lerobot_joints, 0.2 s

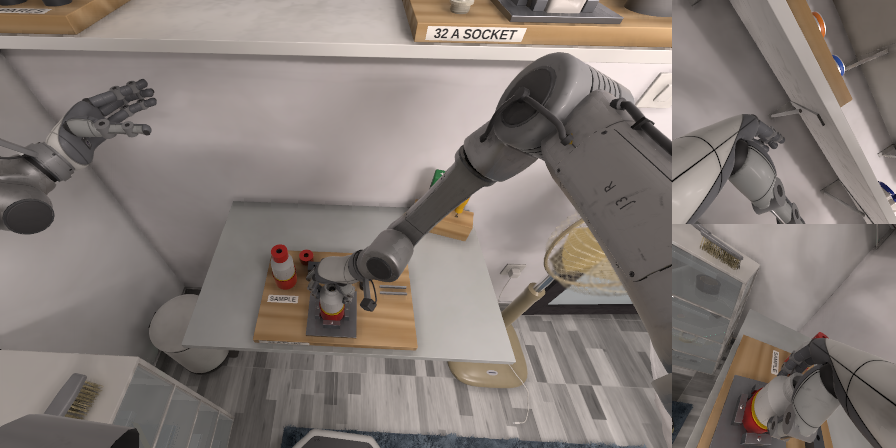R joints 94 17 -140 91 -59 -15 167, 472 62 130, -2 1 -100, 27 96 0, 51, tips 13 15 134, 26 81 135, 6 83 135, -11 46 60. L joints -57 128 15 121 104 61 86, 584 399 539, 43 -90 10, -90 -43 -3, 104, tips 9 10 133, 25 -112 135, 7 -113 135, -11 -113 131. Torso joints 918. Camera 132 13 817, 63 7 -77, 11 -99 0
{"right_j1.pos": 93.9, "right_j2.pos": 16.6, "right_j3.pos": -140.1, "right_j4.pos": 91.0, "right_j5.pos": -59.4, "right_j6.pos": -15.5, "right_j7.pos": 167.1, "right_grip.pos": 49, "right_thumb_x.pos": 12.7, "right_thumb_y.pos": 14.6, "right_thumb_z.pos": 133.8, "right_index_x.pos": 25.9, "right_index_y.pos": 81.1, "right_index_z.pos": 135.2, "right_middle_x.pos": 6.5, "right_middle_y.pos": 83.0, "right_middle_z.pos": 134.9, "right_ring_x.pos": -11.0, "right_ring_y.pos": 46.4, "right_ring_z.pos": 59.9, "left_j1.pos": -57.1, "left_j2.pos": 128.2, "left_j3.pos": 15.3, "left_j4.pos": 121.1, "left_j5.pos": 104.2, "left_j6.pos": 60.9, "left_j7.pos": 86.3, "left_grip.pos": 100, "left_thumb_x.pos": 8.8, "left_thumb_y.pos": 9.9, "left_thumb_z.pos": 133.1, "left_index_x.pos": 24.9, "left_index_y.pos": -112.5, "left_index_z.pos": 134.8, "left_middle_x.pos": 6.5, "left_middle_y.pos": -112.5, "left_middle_z.pos": 135.3, "left_ring_x.pos": -11.4, "left_ring_y.pos": -113.2, "left_ring_z.pos": 131.3, "t1.pos": 918.2}

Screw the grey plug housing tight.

{"right_j1.pos": 97.5, "right_j2.pos": 12.4, "right_j3.pos": -147.5, "right_j4.pos": 98.7, "right_j5.pos": -32.7, "right_j6.pos": -29.5, "right_j7.pos": 157.1, "right_grip.pos": 35, "right_thumb_x.pos": 12.9, "right_thumb_y.pos": 38.0, "right_thumb_z.pos": 129.9, "right_index_x.pos": 24.9, "right_index_y.pos": 71.4, "right_index_z.pos": 133.3, "right_middle_x.pos": 6.9, "right_middle_y.pos": 72.6, "right_middle_z.pos": 132.0, "right_ring_x.pos": -11.0, "right_ring_y.pos": 46.4, "right_ring_z.pos": 59.8, "left_j1.pos": -56.6, "left_j2.pos": 127.8, "left_j3.pos": 15.5, "left_j4.pos": 121.5, "left_j5.pos": 104.5, "left_j6.pos": 60.2, "left_j7.pos": 85.9, "left_grip.pos": 100, "left_thumb_x.pos": 8.8, "left_thumb_y.pos": 9.9, "left_thumb_z.pos": 133.1, "left_index_x.pos": 24.9, "left_index_y.pos": -112.5, "left_index_z.pos": 134.8, "left_middle_x.pos": 6.5, "left_middle_y.pos": -112.5, "left_middle_z.pos": 135.3, "left_ring_x.pos": -11.4, "left_ring_y.pos": -113.2, "left_ring_z.pos": 131.3, "t1.pos": 917.4}
